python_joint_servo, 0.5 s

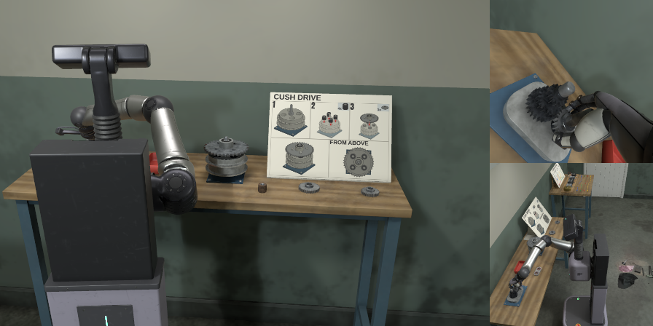R joints 127 -9 65 76 -84 -71 89, 514 170 871, 0 0 -100, 99 -13 0, 38, tips 14 14 105, 20 64 105, 6 64 105, -9 36 47. Torso joints 576. Base. Camera -1062 -283 1515, 92 -4 -39, -4 -100 1
arm.servo_j([2.216, -0.150, 1.135, 1.320, -1.465, -1.232, 1.555])
arm.gripper.move(0.038)
arm.move_thumb(0.014, 0.014, 0.105)
arm.move_index(0.020, 0.064, 0.105)
arm.move_middle(0.006, 0.064, 0.105)
arm.move_ring(-0.009, 0.036, 0.047)
torso.move(0.576)
base.move(0.000, 0.000, 0.000)

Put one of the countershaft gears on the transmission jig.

arm.servo_j([2.219, -0.149, 1.131, 1.328, -1.465, -1.226, 1.562])
arm.gripper.move(0.041)
arm.move_thumb(0.014, 0.012, 0.105)
arm.move_index(0.021, 0.065, 0.105)
arm.move_middle(0.006, 0.066, 0.105)
base.move(0.000, 0.000, 0.001)
